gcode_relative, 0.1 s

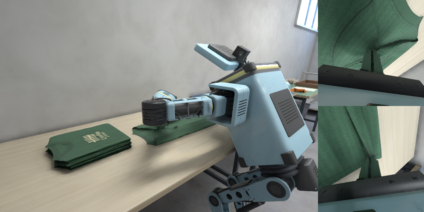R 520 -209 32, 60 -1 -80, 80 0 60, 4. L 436 324 41, 39 -1 -92, 83 43 35, 3. Base. Camera -356 982 484, 74 -61 -29, -63 -78 2

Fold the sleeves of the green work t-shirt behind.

T1 G91 G1 X-1.9 Y-0.1 Z-0.7 A0.2 B-0.3 C0.2 S2.2
T2 G91 G1 X-4.3 Y0.3 Z-2.0 A-0.2 B0.5 C0.3 S3.2
